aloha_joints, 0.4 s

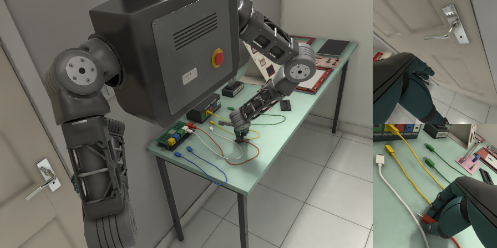R joints -48 29 -8 95 -35 -47 124, 130 -446 16, 8 3 -100, 37 -93 0, 9, tips 15 34 125, 24 58 126, 6 57 126, -10 40 66. L joints -30 21 -31 134 -36 -97 87, 262 215 237, 0 0 -100, -58 -82 1, 96, tips 15 12 123, 21 -106 124, 4 -106 125, -13 -107 122. Torso joints 625. Base. Camera -534 493 949, 60 -56 -58, -74 -65 -14
[-0.528, 0.367, -0.536, 2.331, -0.636, -1.689, 1.512, 1.00, 0.015, 0.012, 0.123, 0.021, -0.106, 0.124, 0.004, -0.106, 0.125, -0.013, -0.107, 0.122, -0.843, 0.514, -0.143, 1.657, -0.611, -0.818, 2.159, 0.09, 0.015, 0.034, 0.125, 0.024, 0.058, 0.126, 0.006, 0.057, 0.126, -0.010, 0.040, 0.066, 0.625, 0.000, 0.000, 0.000]

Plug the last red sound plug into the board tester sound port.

[-0.528, 0.366, -0.536, 2.332, -0.636, -1.690, 1.512, 1.00, 0.015, 0.012, 0.123, 0.021, -0.106, 0.124, 0.004, -0.106, 0.125, -0.013, -0.107, 0.122, -0.854, 0.518, -0.138, 1.676, -0.603, -0.825, 2.152, 0.00, 0.017, 0.049, 0.120, 0.023, 0.051, 0.124, 0.006, 0.052, 0.123, -0.010, 0.040, 0.063, 0.625, 0.000, 0.000, 0.000]
